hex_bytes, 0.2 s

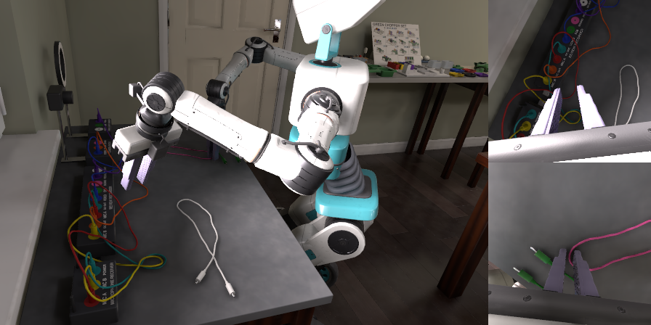R -60 638 1218, 0 100 1, -81 -1 59, 15. L -208 448 705, -32 91 28, 65 0 76, 30. Base. Camera 1370, 4 47 88, 100 -9 0

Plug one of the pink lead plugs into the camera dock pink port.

800800800800800800FFF800800800800800800C34800800800
